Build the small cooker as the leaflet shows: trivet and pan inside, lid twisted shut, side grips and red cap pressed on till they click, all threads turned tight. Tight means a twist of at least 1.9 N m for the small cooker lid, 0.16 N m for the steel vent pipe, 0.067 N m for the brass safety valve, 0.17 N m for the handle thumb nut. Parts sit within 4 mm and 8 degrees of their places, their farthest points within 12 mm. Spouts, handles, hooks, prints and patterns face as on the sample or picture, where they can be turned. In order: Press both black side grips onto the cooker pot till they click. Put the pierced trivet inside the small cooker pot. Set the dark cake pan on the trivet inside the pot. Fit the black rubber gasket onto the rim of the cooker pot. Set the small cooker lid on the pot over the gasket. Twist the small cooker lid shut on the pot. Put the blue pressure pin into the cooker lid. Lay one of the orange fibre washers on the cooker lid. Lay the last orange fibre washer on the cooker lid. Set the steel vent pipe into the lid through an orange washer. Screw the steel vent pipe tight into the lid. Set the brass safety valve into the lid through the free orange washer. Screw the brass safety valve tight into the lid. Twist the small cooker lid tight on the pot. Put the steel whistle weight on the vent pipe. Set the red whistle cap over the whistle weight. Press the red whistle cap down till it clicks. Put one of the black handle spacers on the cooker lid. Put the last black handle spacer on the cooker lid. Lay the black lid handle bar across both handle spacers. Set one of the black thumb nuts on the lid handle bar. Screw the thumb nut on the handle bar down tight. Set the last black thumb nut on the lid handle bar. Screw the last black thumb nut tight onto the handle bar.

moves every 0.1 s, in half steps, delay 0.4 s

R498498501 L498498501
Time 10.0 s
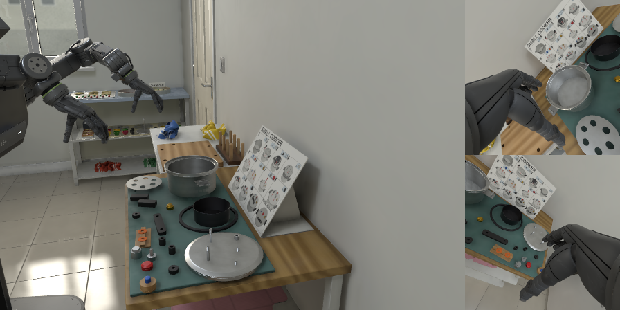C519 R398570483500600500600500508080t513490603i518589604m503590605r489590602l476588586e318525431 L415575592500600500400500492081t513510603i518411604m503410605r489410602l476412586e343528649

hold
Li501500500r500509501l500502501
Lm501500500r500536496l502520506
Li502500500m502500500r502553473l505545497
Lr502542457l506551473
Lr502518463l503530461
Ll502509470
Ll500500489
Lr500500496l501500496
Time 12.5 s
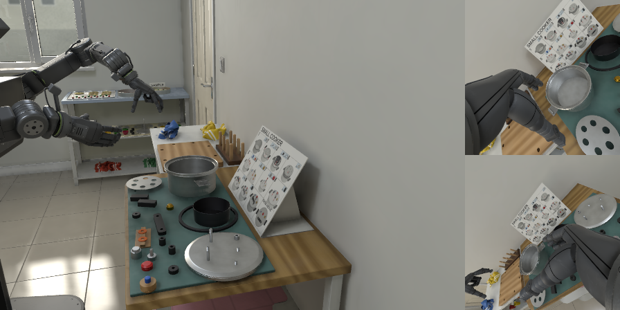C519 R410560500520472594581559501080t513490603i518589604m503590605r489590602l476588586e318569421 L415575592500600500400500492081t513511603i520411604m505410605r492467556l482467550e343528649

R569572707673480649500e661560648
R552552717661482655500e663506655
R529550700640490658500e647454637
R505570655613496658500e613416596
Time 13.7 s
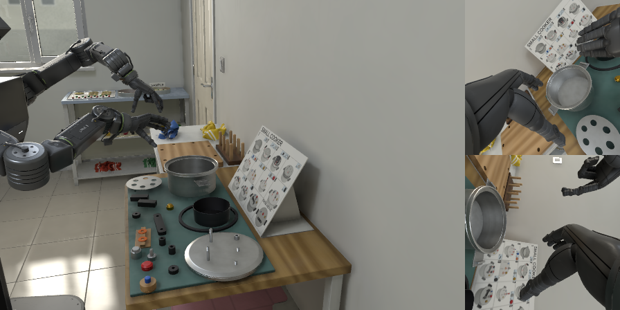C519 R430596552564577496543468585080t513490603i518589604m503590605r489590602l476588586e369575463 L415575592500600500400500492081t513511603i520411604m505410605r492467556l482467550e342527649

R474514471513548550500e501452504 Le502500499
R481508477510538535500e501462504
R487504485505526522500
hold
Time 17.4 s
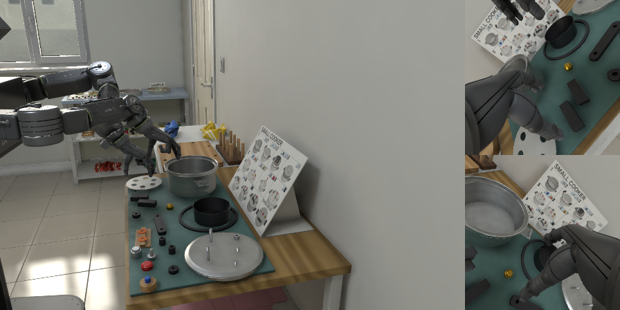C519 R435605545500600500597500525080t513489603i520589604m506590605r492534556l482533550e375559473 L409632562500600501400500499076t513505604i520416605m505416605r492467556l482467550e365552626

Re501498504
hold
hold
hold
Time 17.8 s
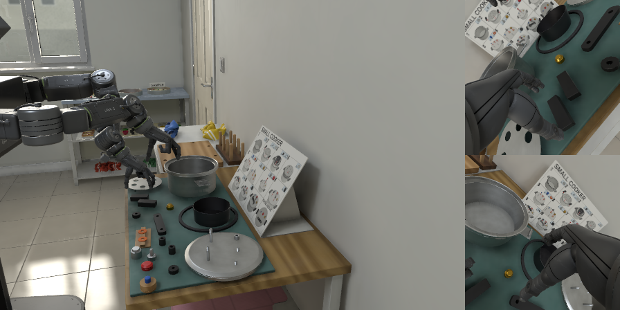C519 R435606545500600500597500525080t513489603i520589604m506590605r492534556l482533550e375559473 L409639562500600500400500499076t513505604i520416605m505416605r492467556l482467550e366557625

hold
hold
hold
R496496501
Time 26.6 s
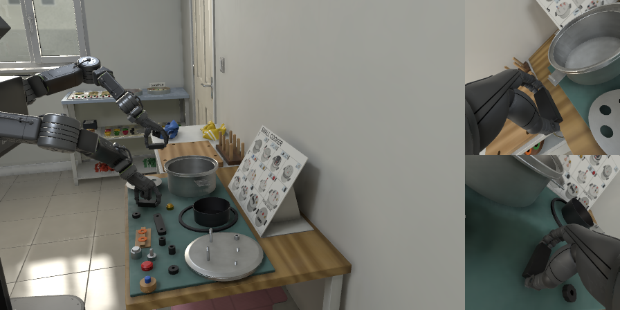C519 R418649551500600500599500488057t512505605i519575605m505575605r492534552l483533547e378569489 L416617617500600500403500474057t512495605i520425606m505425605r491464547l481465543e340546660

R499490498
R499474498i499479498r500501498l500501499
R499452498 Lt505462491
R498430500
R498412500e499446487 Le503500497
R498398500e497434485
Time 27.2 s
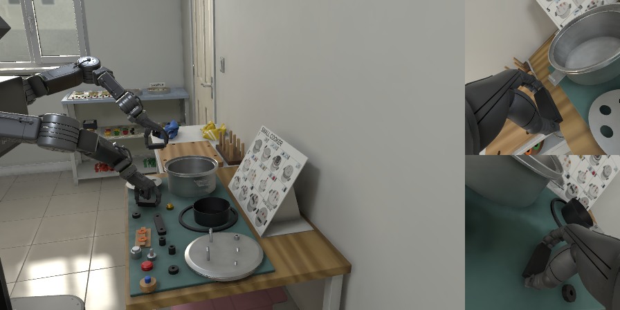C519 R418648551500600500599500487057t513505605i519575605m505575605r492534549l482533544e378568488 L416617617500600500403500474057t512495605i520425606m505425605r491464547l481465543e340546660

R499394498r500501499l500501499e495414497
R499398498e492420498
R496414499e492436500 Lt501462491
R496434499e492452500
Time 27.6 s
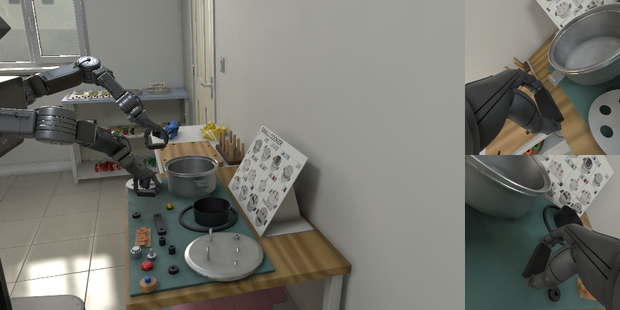C519 R418635551500600500599500487057t513505605i520575605m505575605r492534548l482534544e378560486 L416618617500600500403500474057t515495605i520425606m505425605r491464547l481465543e340546660

R498456500e493464503
hold
hold
hold
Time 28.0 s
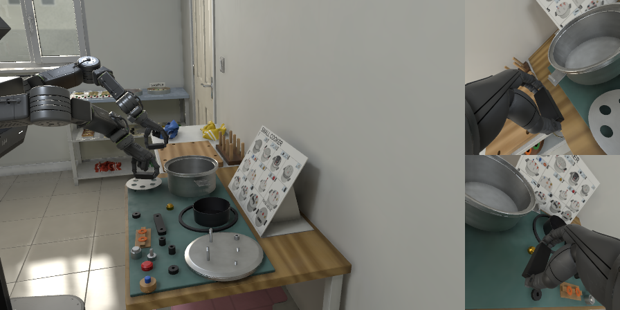C519 R418620551500600500599500487057t513505605i520575605m505575605r492535547l482535543e376548485 L416617617500600500403500474057t514495605i520425606m505425605r491464547l481465543e340546660

hold
hold
Lt500462491 B503495502
B509486505
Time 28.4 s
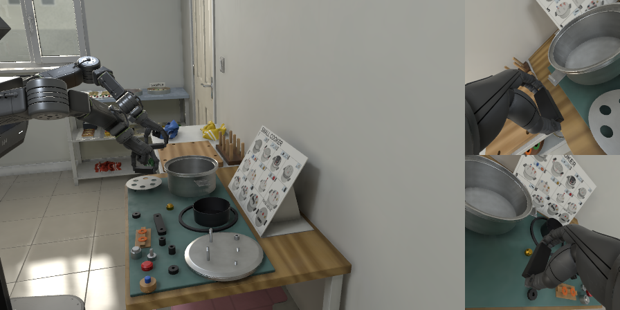C519 R418617551500600500599500488057t513505605i520575605m505575605r492535547l482535543e376545485 L416617617500600500403500474057t514495605i520425606m505425605r491464547l481465543e340546660

R499500494 B516476509
B521467512
B526459515
B531453518
B534449520
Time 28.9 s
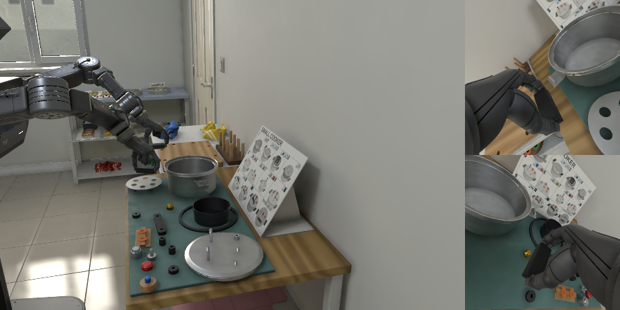C519 R421617549500600500599500489057t513505605i520575605m505575605r492535547l482535543e381545481 L418617615500600500404500473057t512495605i520425606m505425605r491464547l481465543e343546655

B536447521
Lt504462491i499520498 B536445521
B536446521
B534448520
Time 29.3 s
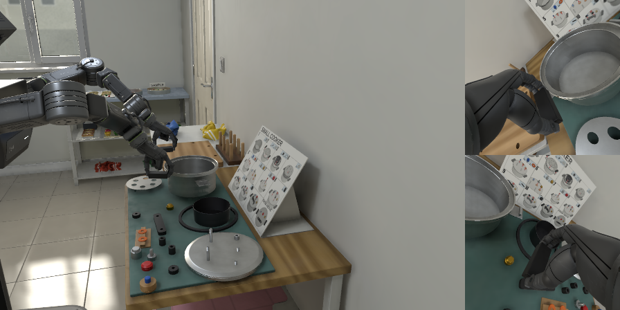C519 R439617535500600500600500495057t513505605i520575605m505575605r492535547l482535543e398545468 L431617601500600500406500467057t512495605i520425606m505425605r491464547l481465543e352546640

B531453518
B527458515
B522466513
B516474510
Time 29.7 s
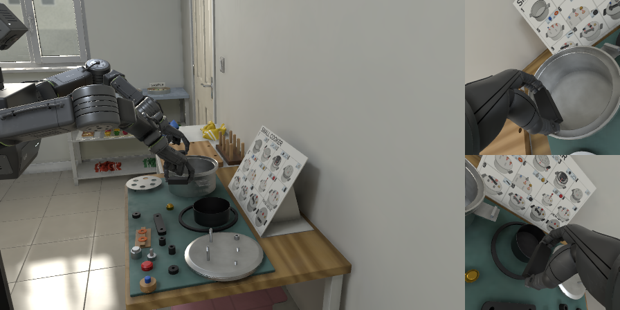C519 R457617523500600500600500501057t513505605i520575605m505575605r492535547l482535543e421545454 L445617589500600500408500461057t512495605i520425605m505425605r491464547l481465543e363546623

B510484506
hold
hold
hold
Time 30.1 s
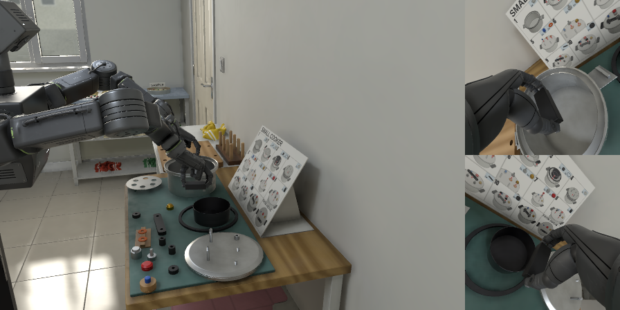C519 R467618517500600500600500504057t513505605i520575605m505575605r492535547l482535543e436545445 L453617582500600501409500458057t512495605i520425605m505425605r491464547l481465543e371546612

hold
hold
hold
hold
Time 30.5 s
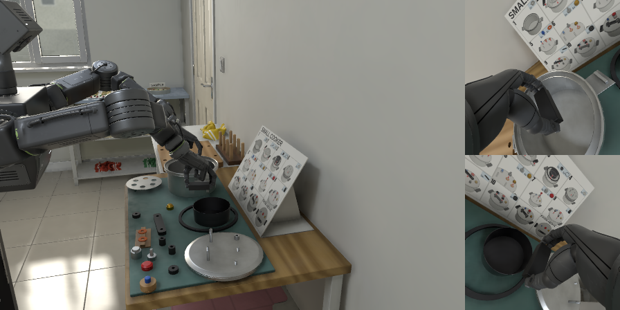C519 R467617517500600500600500505057t513505605i520575605m505575605r492535547l482535543e437545444 L453617582500600500409500458057t512495605i520425605m505425605r491464547l481465543e372546611

hold
hold
R499498514500494500500 L492494515e488512509
R499498533500486500500t504538491r499501500 L486492532e473520518
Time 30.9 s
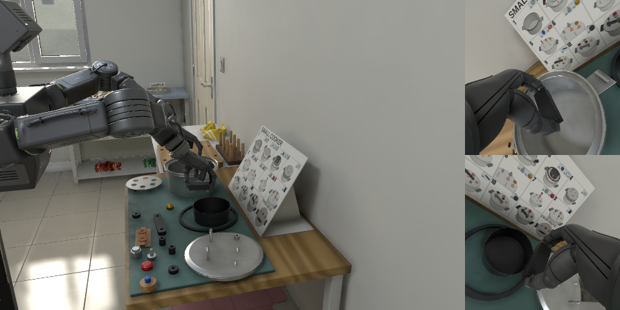C519 R468617517500600500600500505057t513505605i520575605m505575605r492535547l482535543e437545445 L454617582500600500409500458057t512495605i520425605m505425605r491464547l481465543e372546611

R498502561500478500500 L476494558
R497506583500474500500 L469498581
R496514604500472500500 L463502598
R497518612502472499500e491536590 L459506607
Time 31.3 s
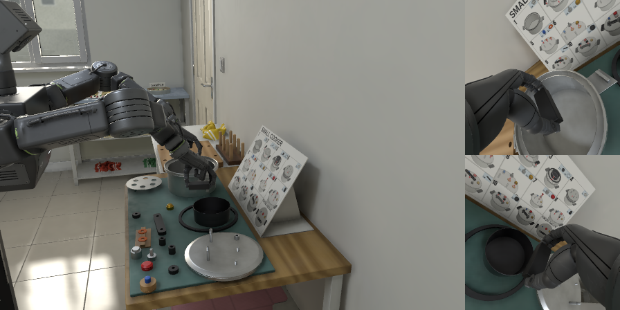C519 R468617520500600500600500509057t513505605i520575605m505575605r491536547l482535543e437545446 L453617585500600500409500458057t512495605i520425605m505425605r491464547l481465543e370548612

R498522616502472499500e484538595 L458510609e428534526
R498524616502472499500 L459516607e431532521
R497526610502474499500e477560589 L464530592
R496526598502478499500e478576577 L471544573
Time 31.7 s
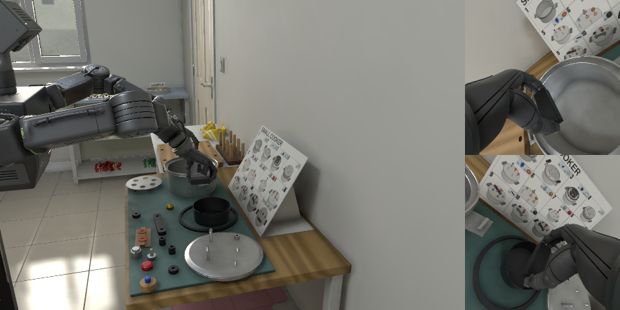C519 R468619535500600499597501523057t514505605i520575605m505575605r491536547l482535543e437549458 L448617599500600500409500458057t512495605i520425605m505425605r491464547l481465543e359551617

R498530569502484499500 L482548543
R499532541e485566538 L490544518t504462491m500519497
R498524518e491546521 L495528503
Re495530511
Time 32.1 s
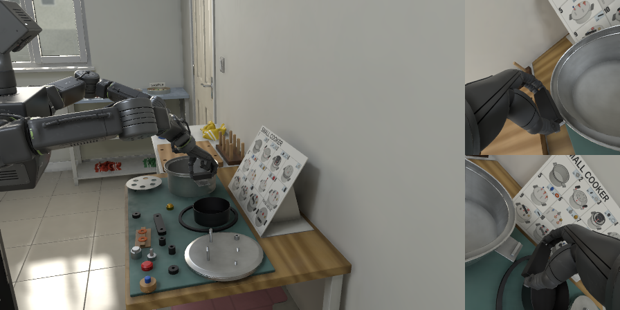C519 R467624554500600500593500537057t514505605i520575605m505575605r491536547l482535543e433558472 L442622616500600500409500458057t512495605i520425605m505425605r491464547l481465543e349556620

Rt501538491m500481497 L499502496
hold
L499498498500502500500
hold
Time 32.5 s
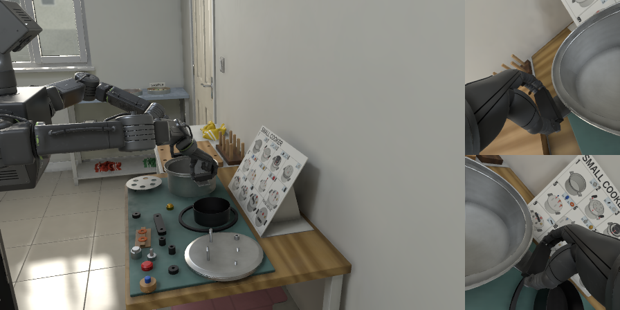C519 R467628560500600500591500541057t514505605i520575605m505575605r491536547l482535543e431566476 L441628619500600500409500458057t513495605i520425605m505425605r491464547l481465543e349558621

hold
hold
hold
R499504498 L499502496500498500500
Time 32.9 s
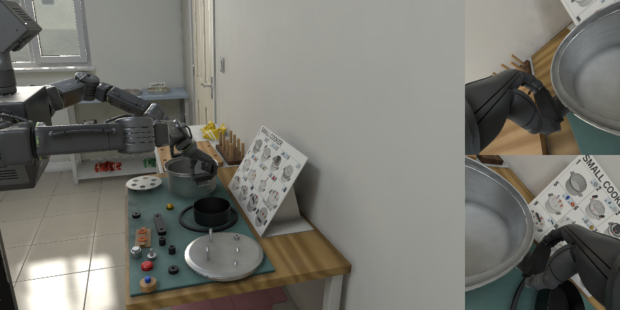C519 R467628560500600500591500541057t513505605i520575605m506575605r491536547l482535543e431566476 L441628619500600500409500459057t514495605i520425605m505425605r491464547l481465543e349558621

R500510498500500502500e496520507 L499508496
R500516498e496526509 L499514496
R499516498e496528507 L499516498500500502500
R499516496e497528505 L499516498
R499514496e497528505 L499516498
R499516496e495528503 L499516498
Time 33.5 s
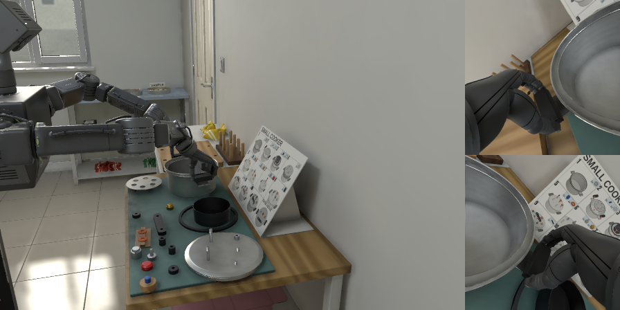C519 R468630560499600500591500541057t513505605i520575605m506575605r491536547l482535543e431568477 L441630618500600500409500458057t514495605i520425605m505425605r491464547l481465543e349558620

R497518497e495526505 L497516497
R499522498e494528507 L499522498500500500500
R499526498e495526505 L499526498
R499526498e495524503 L499526498
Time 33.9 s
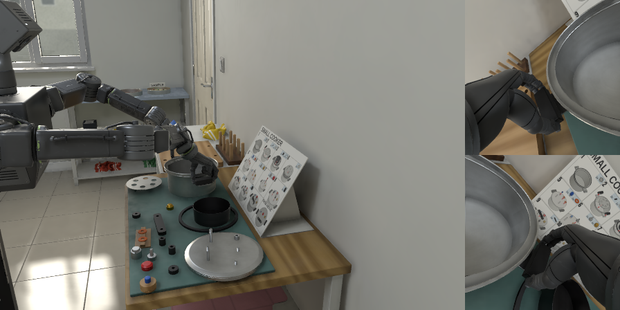C519 R468632560500600500591500541057t512505605i520575605m506575605r491536547l482535543e431572476 L441632618499600500409499458057t514495605i520425605m505425605r491464547l481465543e350559620

hold
L498520500
R499518498498500501500
hold
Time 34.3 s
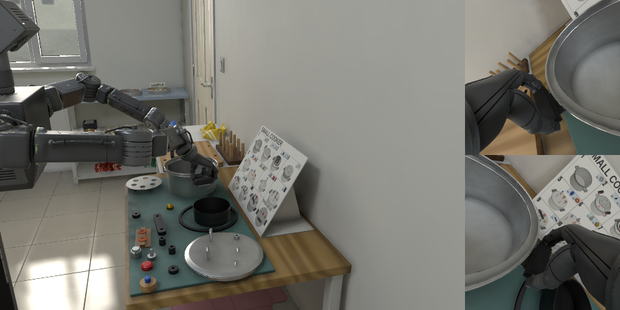C519 R467633560500600501591500541057t512505605i520575605m506576605r491536547l482535543e430575477 L441633618500600500409500458057t513495605i520425605m505425605r491464547l481465543e351560620

hold
R499520498 L498520500
R499524498e495522503 L498524500
R499528498e494528501 L498528500
R500530498e493528503 L498528500
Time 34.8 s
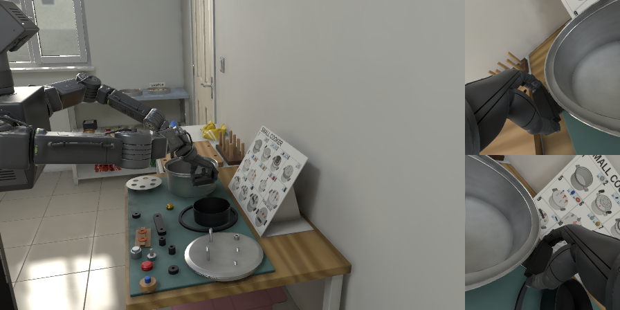C519 R467633560501600501591499541057t512506605i520576605m506576605r491536547l482535543e430575477 L441633618501600500409501458057t513495604i520425605m505425605r491464547l481465543e351560620

Re494520501
hold
Rt503534491m499493498 Lt502466491i499519498m500508498
hold
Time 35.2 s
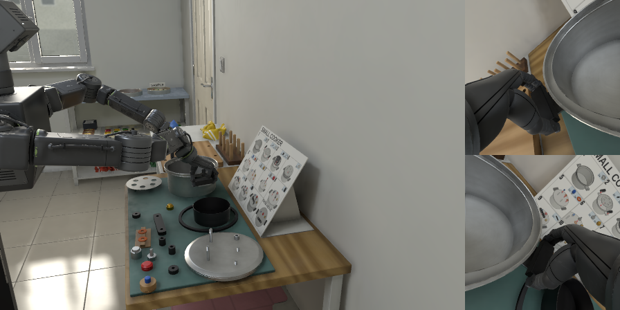C519 R467637559500600500591500541048t512509604i519573605m506568605r491536547l482535543e429579477 L441637618500600500409500458050t513491604i520426605m505431605r491464547l481465543e352560620

hold
R497488497 L497488497
R497478497 L497478497
R497468497 L497468497
R497462495t502525495i499485499m500494499 L497462495t501475495i499515500m500507499
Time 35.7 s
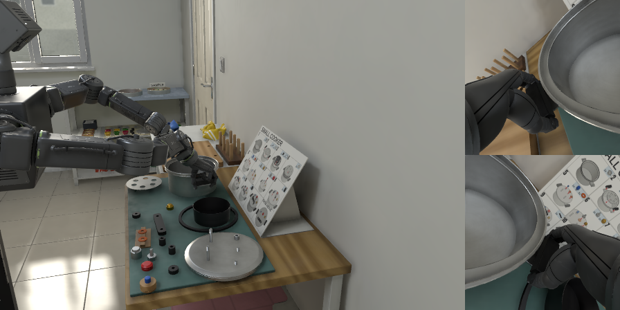C519 R468637560500600500591500541046t512511604i519573605m505567604r491536547l482535543e429580476 L441637618499600500409499458046t513489604i520427604m506433604r491464547l481465543e352561620

Rt501509499i500495500m500498500 L497470495t500491500i500505501m500502500
R497482495t500499500i500501500m500501500 Lt500501500i500499500m500499500
Rt500499500 Lm500499500
Rt500499500i500501500m500501500 Lt500500499i500499500m500499500
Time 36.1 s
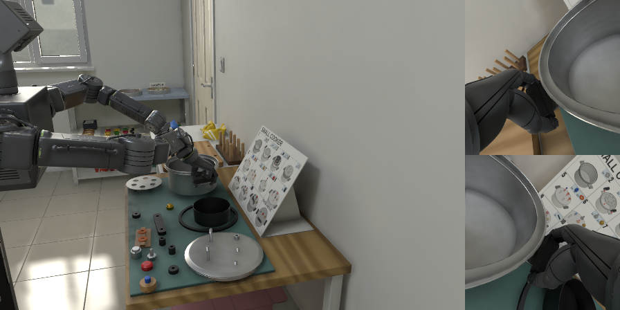C519 R468633560500600500591501541047t512510604i519573605m505567604r491536547l482535543e430578476 L441633619499600500409499458047t513490604i520427605m506433604r491464547l481465543e350560620

Ri500502500m500502500 Lt500501500i500499500m500498500
Rt500496500i500505500m500505500r500499501l500500501 Lt500504500i500496500m500495500r500501501l500500501
Rt500489500i500510500m500512500 Lt500510500i499491500m500488500
Rt501486500i500510500m500516500r500499505l501498504 Lt499513500i499491501m499485500r500501505l500501503
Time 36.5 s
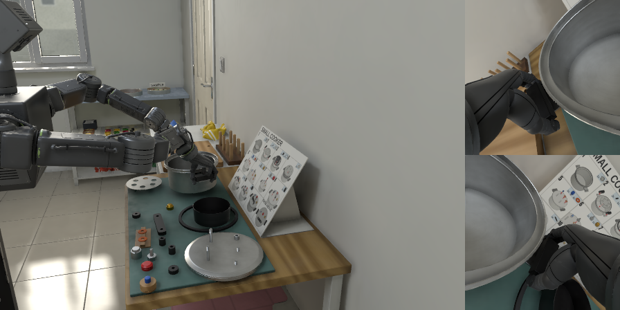C519 R468632560499600500591501541054t512506604i519576604m505570604r491536547l482535543e430577475 L441632619499600499409499458054t513494604i520424605m506430605r491464547l481465543e350559620

Ri500504501m500512500r500499504l501497504 Lm499488500r500501504l501502505
Rt500499500i500498501m500503500l501499504 Lt500502500i500501500m500497500
Ri500496500m500497500r500499503l500500503 L499500498t500497500i500503500m500503500r501502503l500500502
Rt500503500i500497500 Ll500500501
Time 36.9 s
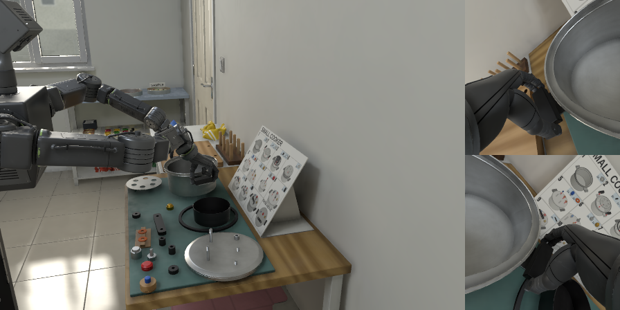C519 R467632560500600500591500541080t512493604i520587605m505585605r491534550l482534546e430577475 L441632618499600500409499458079t513506604i520414605m505416605r491465550l481466545e350559620

Rr500500502 Lt500499500r500500502l500500501
Rr500500502 Lr500499502l501500502
hold
hold
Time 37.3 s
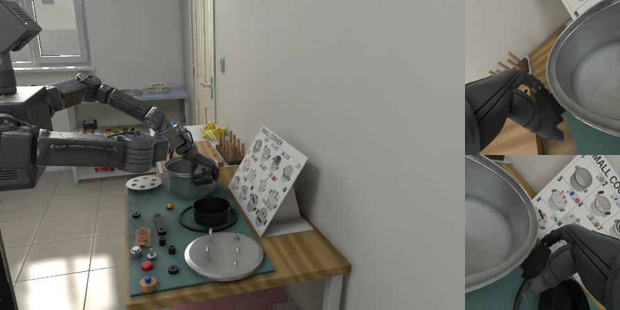C519 R468632560500600500591501541076t513495604i520583605m505584605r491533554l482533549e430577476 L441632618499600500409499458076t513505604i519416605m505416605r492467554l482467548e350559620

Rt500507500i500495500m500494500 Lt500494500i500506500m500505500
Rl500500501
Rt500506500i500495500m500494500 Lt500494500i501505500m500505500
Rt500507500i500495500m500494500 Lt500494500i501506500m500505500
Rt500502500i500495500m500495500 Lt500494500i500506500m500505500
Ri501500500m500500501 Lt500494500i500501500m501500500
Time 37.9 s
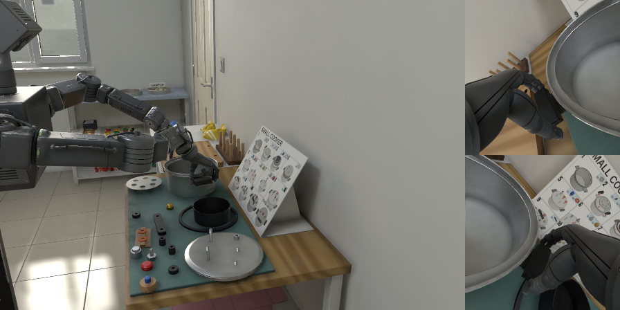C519 R468632560500600500591500541065t513501604i519579605m505579605r491533555l482533550e430577476 L441632618499600500409499458067t513500604i519421605m505420605r492466555l482467550e350559620

Rt500509500i500497500m500497500r500500499l501500499 Lt500493500i500504500m500503500
Rt500517500i500494501m500494500r500500498l501500498 Lt500486500i499507501m500506500r500500498l500500498
Rt501522499i499491500m500490499r500500497 Lt501480499i499511500m500510499
Ri499491500l501500498 Lr500500497
Ri499490500m500490499r500500498l501500498 Li499512500m500510499l501500498
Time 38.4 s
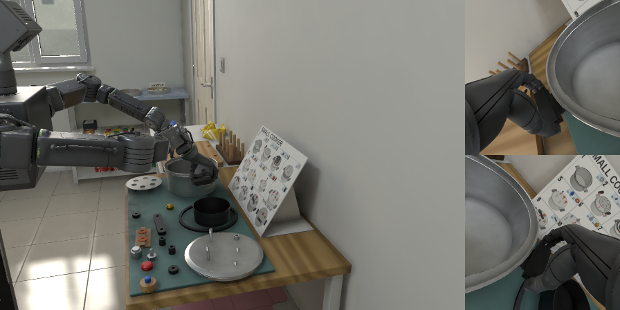C519 R467632560500600500591500541060t513503604i520576605m505576605r491533555l482533550e430577476 L441632618499600500409499458060t513496604i520423605m505423605r492466555l482467550e350559620

R499496498r500500498 L499494498r500500498
R499494498r500500498l500500498 L499492498t501480498r500500498l500500498
R499492498 L499492498
R499492498r500500498l500500498 L499490498i500511500r500500498l500500498
hold
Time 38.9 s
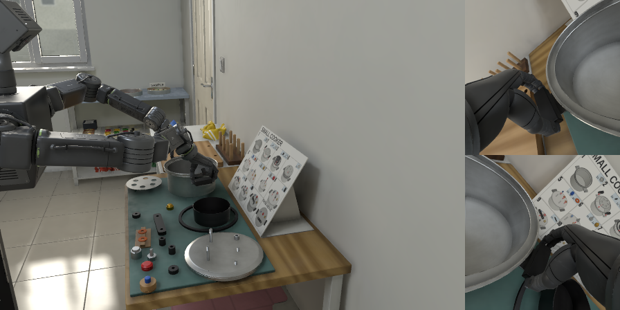C519 R467632560500600500591500541058t513504604i520575605m506575605r492533552l483533547e430577476 L441632618499600500409499458058t513495604i520424605m505424605r492466552l483467547e350559620

Lr499500498l500499498
R497492495r500501498l500501499
hold
Lr500499499l500499499
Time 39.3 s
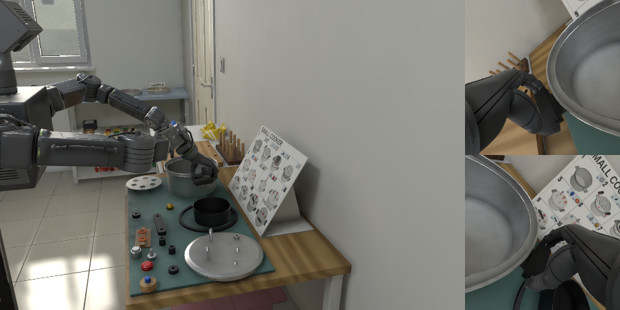C519 R468632560499600499591501541058t513504604i520575605m506575605r492533550l482533545e430577476 L441632619499600499409499458058t513495604i520425605m505424605r492467550l482467545e350559620

hold
hold
R497498497r500501499l500501499 L497498497
R497502497t501516499i500493500m500493499 L497502497t501485499i499508500m499507499r500499500
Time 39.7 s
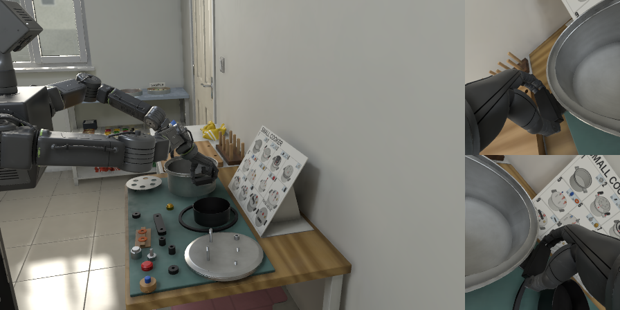C519 R468632560500600500591501541058t513504605i520575605m506575605r492534548l482534544e430577475 L441631619499600500409499458058t513495604i520425605m506424605r492466548l482465543e350559620

Rt500505500i500498500m500497500r499500500l501500500 Lt500495500i500503500m500502500
Rt500499500i500501500m500501500r500499501l500499501 Lt500501500i500499500m500499500r500501500
Rt500499500i500501500m500501500 Lt500501500i500499500m500499500r500501500
Rt500498500i500501500m500501500 Lt500502500i500498500m500498500
Rt500498500i500502500m500502500 Lt500502500i500498500m500498500
Rt500494500i500506500m500506500r500500501l500500501 Lt500506500i500495500m500495500r500500501l500500501
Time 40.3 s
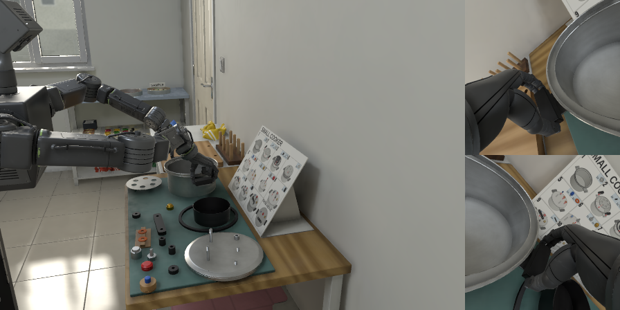C519 R468632560500600500591500541060t513504604i520576605m506576605r491534547l482535543e430577476 L441632619499600500409499458060t513496604i520424605m505423605r492465548l482465543e350559620

Rt500493500i500506500m500506500r500500503l501499502 Lt500507500i500495500m500495500r500500503
Rt500495500i500503500m500503500r500499503l501498503 Lm500497500r500500506l500502504
Rr500501504 Ll501503504
Rr500501503l500500501 Ll501501504
Rr500501503l500500501 Lr500500502l500500503
Rl500500501 Lr500500502
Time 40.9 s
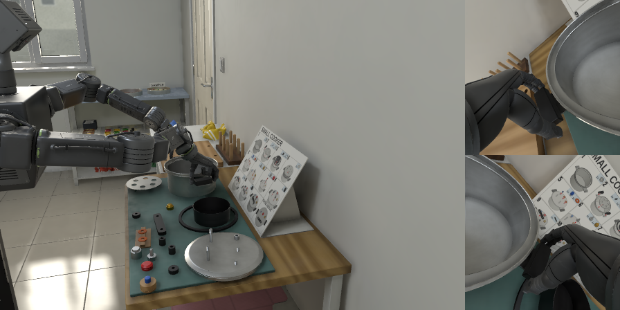C519 R467632560500600500591500541075t513496604i520583605m506583605r492533550l482533545e430577476 L441632618499600500409499458074t513504604i520417605m505417605r492466550l482465544e350559620

Rt500501500l500500501
Rr500500501l500500501
Rl500500501
hold
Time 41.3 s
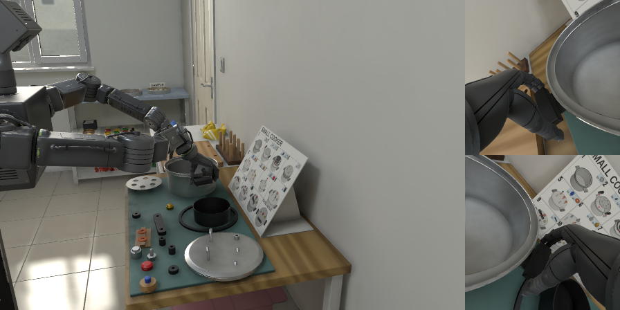C519 R467632560500600500591500541075t513496604i520583605m506583605r492534555l482532548e430577476 L441632618499600500409499458076t513505604i520416605m505417605r492466555l482467549e350559620

Rl500501501 L499490496
L499478496
L499468498
L499464498
L499468498
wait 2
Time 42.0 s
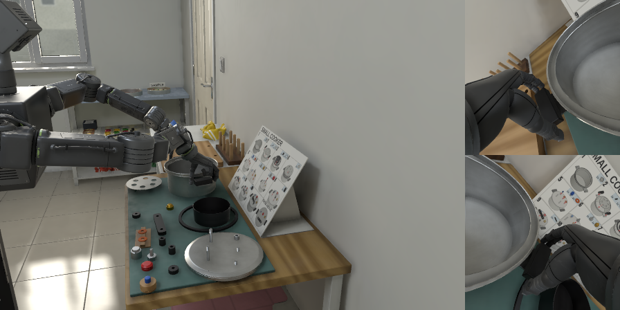C519 R467632560500600500591500541075t513496604i520583605m506583605r492534555l482533550e430577476 L441629618499600500409499458076t513505604i520416605m505417605r492466555l482467549e349559620

hold
hold
hold
Li499499500m500505500
